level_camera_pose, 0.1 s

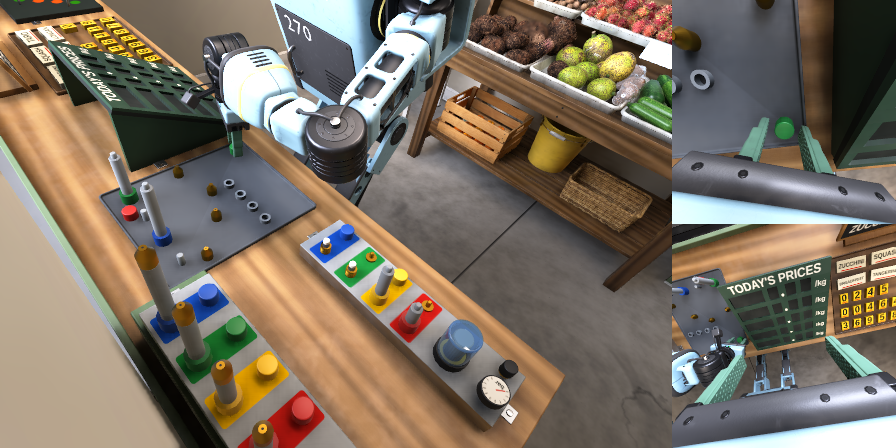R -381 201 837, 0 100 0, -69 0 72, 110. L -166 551 723, 0 100 0, -39 1 92, 42. Base. Camera 575, 9 73 67, 99 -12 0
R405550459500600500431500572110 L458638431500600500461501592042 B500500500

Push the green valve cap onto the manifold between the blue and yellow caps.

L459638431500600500461500592016
